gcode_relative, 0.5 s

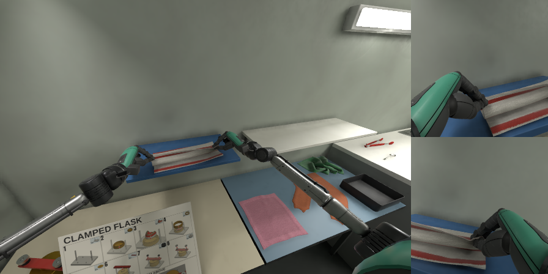R 610 -234 1186, 52 57 -63, 80 -7 60, 0, tips 15 42 124, 25 48 125, 6 48 126, -10 43 56, -22 42 51. L 601 46 1185, 52 -57 -64, -80 -6 -59, 0, tips 14 -46 123, 23 -44 124, 6 -50 127, -10 -43 56, -22 -42 51. Base. Head -17 28. Camera 87 -26 1537, 84 -25 -48, -29 -96 0

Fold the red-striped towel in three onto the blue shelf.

T1 G91 G1 X48.4 Y0.2 Z61.0 A4.8 B-1.5 C-3.4 S0.0
T2 G91 G1 X41.9 Y-0.2 Z63.9 A-5.1 B-1.7 C3.6 S0.0
